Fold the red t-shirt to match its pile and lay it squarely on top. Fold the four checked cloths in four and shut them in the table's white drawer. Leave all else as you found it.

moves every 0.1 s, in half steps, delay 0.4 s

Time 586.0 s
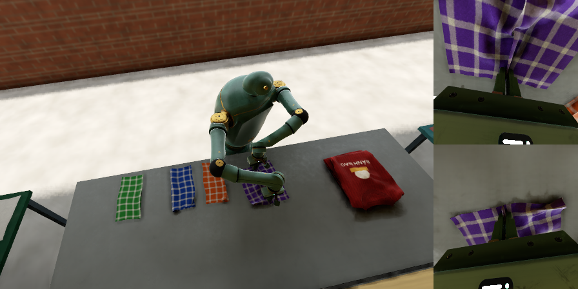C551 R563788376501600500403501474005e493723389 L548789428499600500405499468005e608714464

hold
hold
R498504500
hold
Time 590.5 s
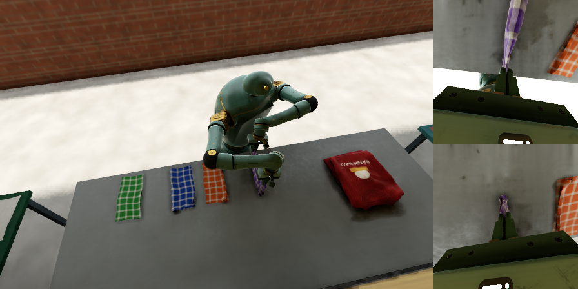C551 R555762387486599499402486487003e490707391 L547761442487599498402487487002e621699472

R538522506496500516500 L538524506498500516500
R538522506496500516500 L536524506498500516500
R537524508498500516500 L536524506498500516500
R536526506498500516500 L535526508498500518500
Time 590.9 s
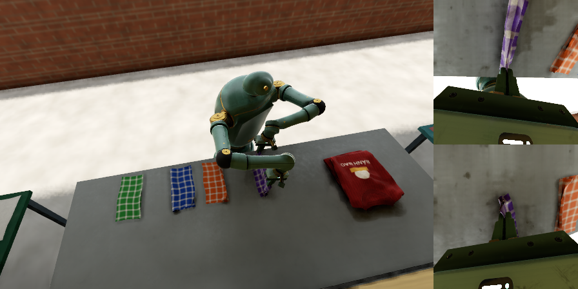C551 R563767388474596496404473487003e506707392 L555767443474596497404474487002e635710477

R534526506496500516500 L533528508498500518500
R534528506496500518500 L534528506498500516500
R534528506496500518500 L534528506498500516500
R532528506496500518500 L531530508496500518500
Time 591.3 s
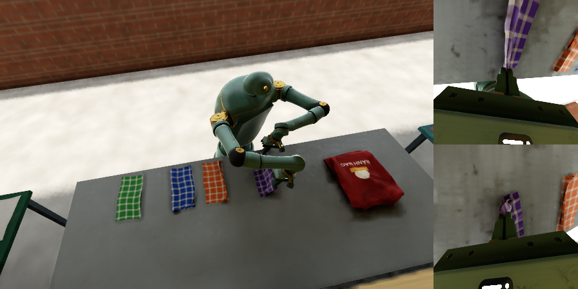C551 R571772389462593496408462488003e521708395 L563772444462593495408462488002e646720484

R530530505496498518500 L529532507496498520500
R530530503496498518500 L530532505498500520500
R528530503496500520500 L528530505498500518500
R522524505496500518500 L522526505498500516500
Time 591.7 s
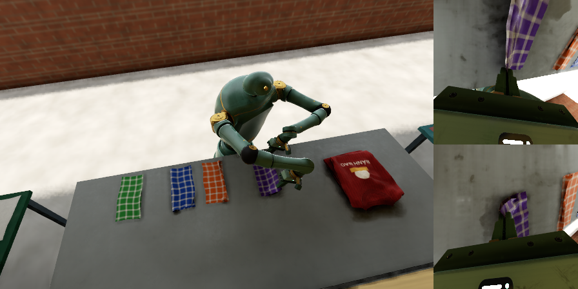C551 R578778390451587494414450489003e536712401 L570778445451587494414451488002e654731493

R516518504497500512500 L516520504496498514500
hold
L500502500500500502500
R498498502500498500500 L498498500
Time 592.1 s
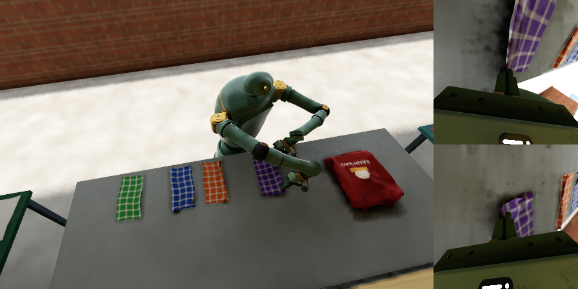C551 R583785391439579492421439490003e550719411 L576784446440580492421440489002e659742503

hold
R500498502500500502500
hold
hold
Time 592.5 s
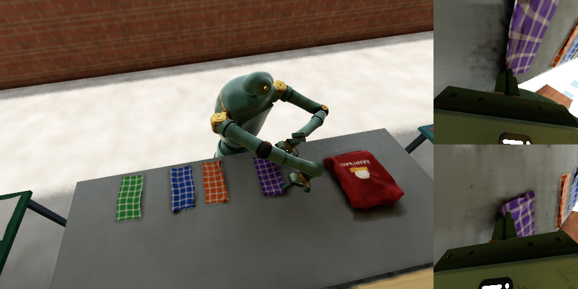C551 R584786391438578492423437490003e552721413 L576786446438578492423437489002e659744505

hold
hold
R500500500
R498498500500500500513 L496498502500500500513
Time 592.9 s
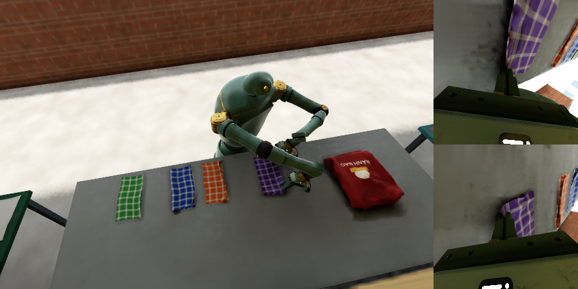C551 R584786391437577492423437490003e553721414 L577786446438578492423437489002e659744505

R492494499 L492494499
R496488500500500496515 L498490500500500498511
R510486503501500492500 L512486503501500494500
R528486505501500488500 L528486505501500488500
R540486507502500482500 L540486507502500482500
R541482507505500476500 L540480507503500476500
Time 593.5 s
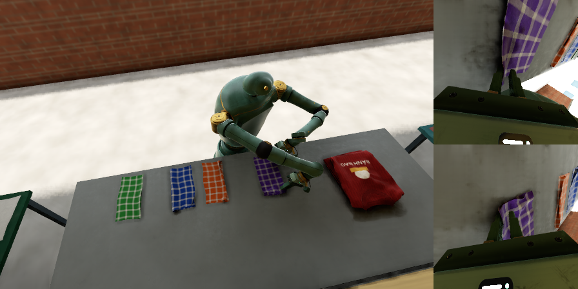C551 R584785391438578492423437490026e551720413 L576785446438578492423438489026e659743505

R534474506505500472500 L534472506503500474500
R522466505503500472504 L522464505505500474504
R508460501503500474500 L508460503505500474500
R498458498505500478500 L496458502503502476500
